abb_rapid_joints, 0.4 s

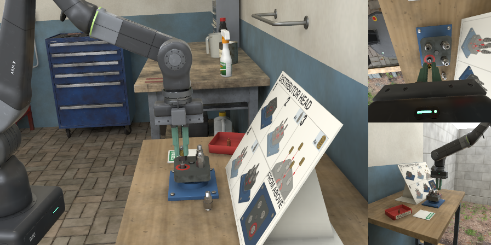R joints -9 30 84 0 65 -90, 550 13 108, 1 0 -100, 99 16 1, 9. Torso joints 399. Base. Camera 713 -873 475, -16 94 -31, 99 15 -5
MoveAbsJ [-9.3,30.5,83.8,-0.3,65.3,-89.7], vmax, fine, tool0;
g_MoveTo 9.5;
Set_torso [398.7];
Set_base [0.0,0.0,0.0];

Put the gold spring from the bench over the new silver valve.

MoveAbsJ [-9.5,31.1,84.3,-0.1,64.2,-89.6], vmax, fine, tool0;
g_MoveTo 8.3;
Set_base [0.1,0.0,0.0];
